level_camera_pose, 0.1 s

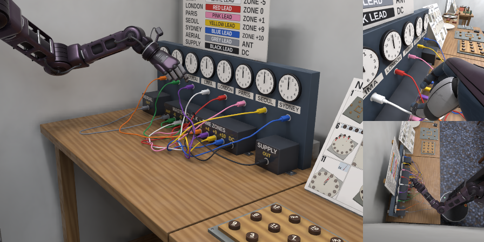R 2 297 1370, 51 79 34, 56 0 -83, 16, tips 12 19 104, 13 60 106, 5 36 62, -8 34 56, -18 33 49. Base. Camera 492, 0 31 95, 100 0 0
R500574592551579534556500417016t500500500i500500500m500500500r500500500l500500500 B500500500

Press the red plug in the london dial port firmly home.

R513573586553577535556500417017
